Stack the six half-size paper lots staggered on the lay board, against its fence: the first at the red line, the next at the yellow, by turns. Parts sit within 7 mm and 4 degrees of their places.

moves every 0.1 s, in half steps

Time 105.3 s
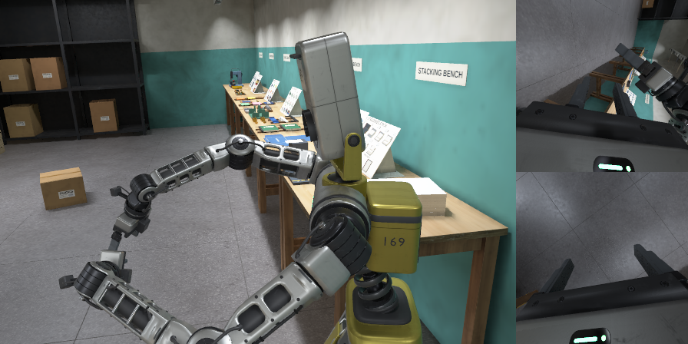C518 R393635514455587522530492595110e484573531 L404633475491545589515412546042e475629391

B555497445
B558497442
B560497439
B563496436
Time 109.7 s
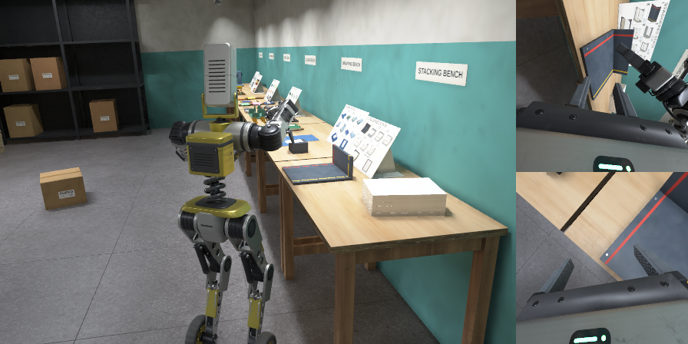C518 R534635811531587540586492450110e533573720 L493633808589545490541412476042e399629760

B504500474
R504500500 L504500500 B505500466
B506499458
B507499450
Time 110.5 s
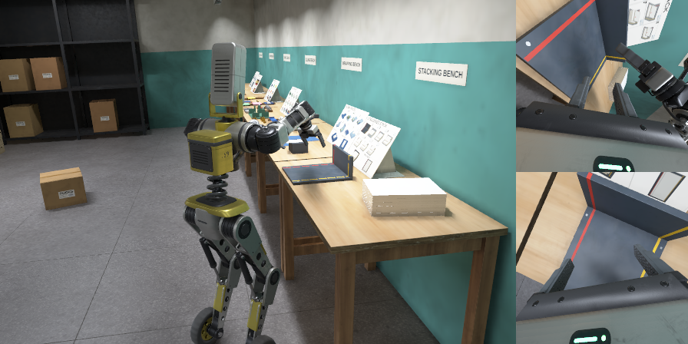C518 R579635784541587528567492426110e549573700 L539633794581545463532412465042e432629776

R500500498 B511499424
R500500498 B511499421
L500500498 B512499419
B512499419
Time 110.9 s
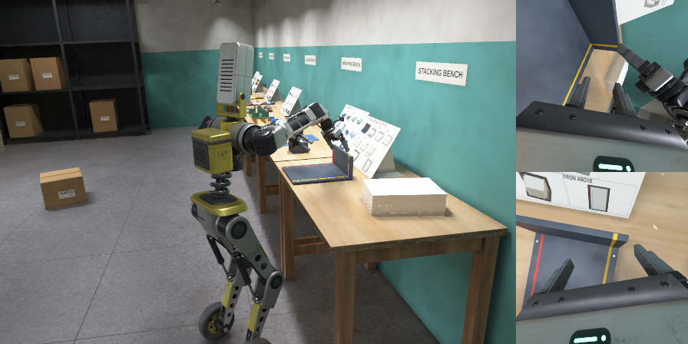C518 R607635755547587518548492412110e558573681 L571633774570545445523412458042e463629782

B512499419
B511499420
B511499423
B510499426
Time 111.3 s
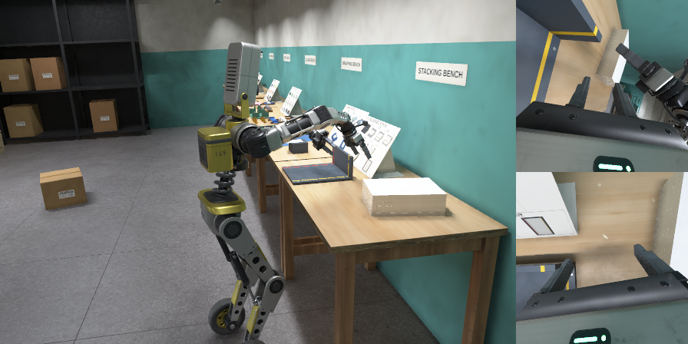C518 R627635720550587506525492404110e562573659 L597633747555545429512412454042e494629781

B510500430
B509500436
B508500442
B507499448
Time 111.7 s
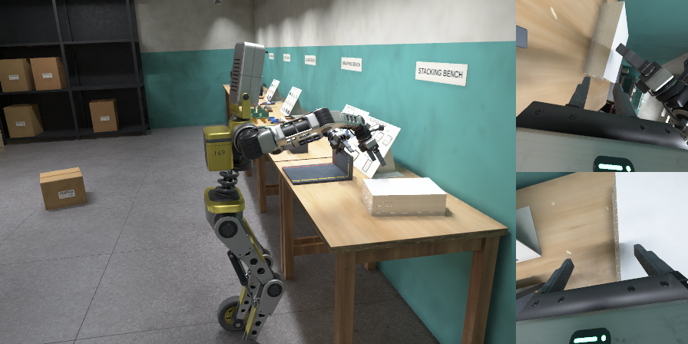C518 R636635693550587497509492401110e561573641 L611634724542545421504412452042e519629774

L498498502 B507499456
R500500502 B506500464
B504500472
R498500504 B502500481
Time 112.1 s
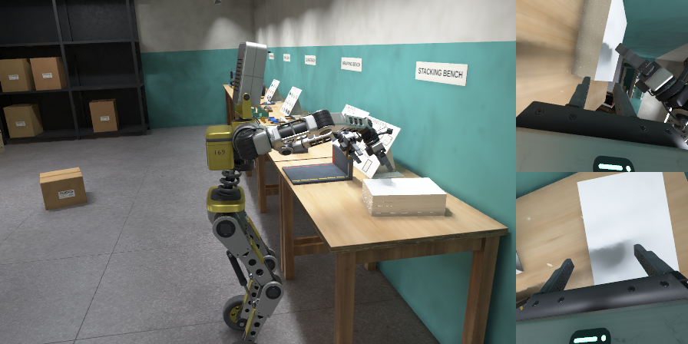C518 R640635674549587492497492400110e559573631 L618633708533545417499412452042e532629768

L500500502 B501500490
R500498502
hold
hold
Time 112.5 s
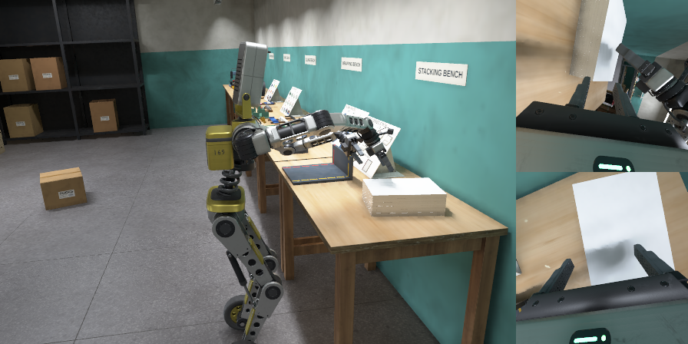C518 R640635671549587491495492400110e559573630 L619633706531545416498412452042e534629767

hold
hold
B504500498
B517500493
B533500486
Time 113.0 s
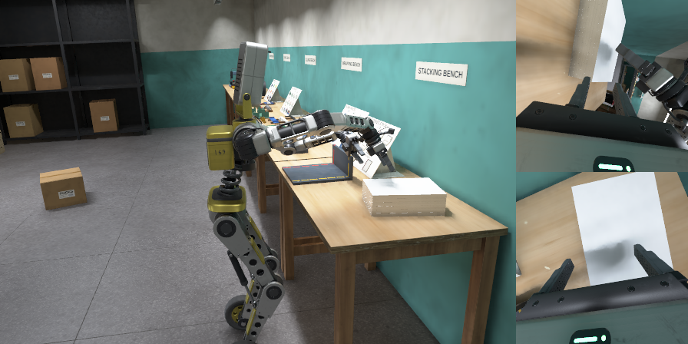C518 R642634670549586490494492400110e561573630 L621633705531545416497412452042e538629767

B544499481
B547499480
B542499482
B530500488
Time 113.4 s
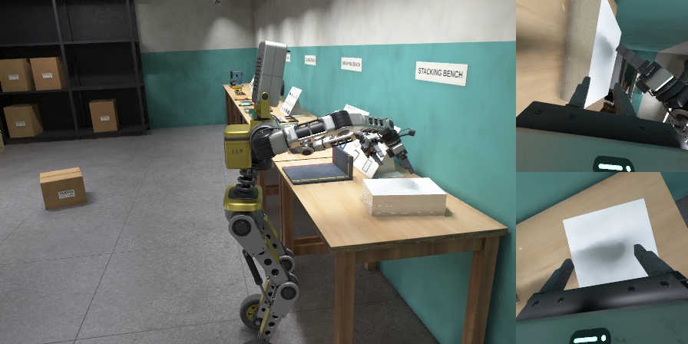C518 R661635660548587488489492401110e578573625 L643634696526545414495412452042e562629764

B513500495
hold
hold
hold
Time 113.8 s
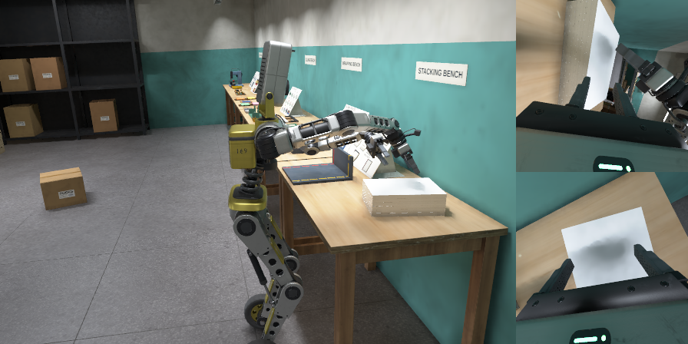C518 R664634659548587487488492401110e580573624 L646633695525545414494412453042e566629763

hold
hold
hold
R499506512500498500500 L498502502500498500500
